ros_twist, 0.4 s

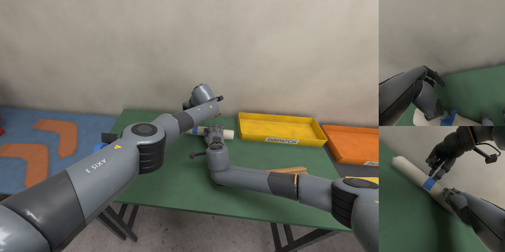R 639 -47 -16, 35 -2 -94, 94 -6 35, 27, tips 52 105 74, 33 142 96, 6 153 101, -22 145 97. L 756 52 41, -7 1 -100, -84 -53 5, 32, tips 17 -13 124, 27 -80 125, 6 -44 75, -13 -40 66. Base. Camera 130 8 606, 71 7 -70, 10 -100 0

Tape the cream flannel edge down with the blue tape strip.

right_twist: {linear: {x: 0.000, y: 0.000, z: 0.000}, angular: {x: 0.00, y: 0.00, z: 0.00}}
right_gripper: {position: 0.027}
right_thumb: {thumb_x: 0.004, thumb_y: -0.001, thumb_z: -0.003}
right_index: {index_x: 0.000, index_y: 0.002, index_z: 0.000}
right_middle: {middle_x: 0.000, middle_y: 0.000, middle_z: 0.000}
right_ring: {ring_x: 0.000, ring_y: 0.000, ring_z: 0.000}
left_twist: {linear: {x: 0.001, y: -0.002, z: 0.007}, angular: {x: 0.00, y: 0.00, z: 0.00}}
left_gripper: {position: 0.032}
left_thumb: {thumb_x: 0.000, thumb_y: 0.000, thumb_z: 0.000}
left_index: {index_x: 0.000, index_y: 0.000, index_z: 0.000}
left_middle: {middle_x: 0.000, middle_y: 0.000, middle_z: 0.000}
left_ring: {ring_x: 0.000, ring_y: 0.000, ring_z: 0.000}
cmd_vel: {linear: {x: 0.000, y: 0.000}, angular: {z: 0.000}}
